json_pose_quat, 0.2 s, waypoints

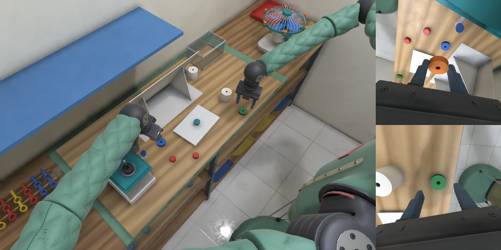R 610 -230 79, 0 0 -100, -92 -40 0, 64. L 676 260 222, 12 -32 -94, 94 35 1, 40. Base. Camera 206 489 1021, 43 -37 -82, -65 -76 0
{"right": {"position": [0.610, -0.230, 0.079], "rotation": [0.000, 0.836, -0.549, 0.000], "gripper": 0.064}, "left": {"position": [0.676, 0.260, 0.222], "rotation": [0.144, 0.564, 0.808, -0.097], "gripper": 0.040}, "base": [0.000, 0.000, 0.000]}

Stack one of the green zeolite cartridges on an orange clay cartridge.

{"right": {"position": [0.610, -0.229, 0.080]}, "left": {"position": [0.651, 0.289, 0.263], "rotation": [0.142, 0.564, 0.807, -0.099], "gripper": 0.031}}
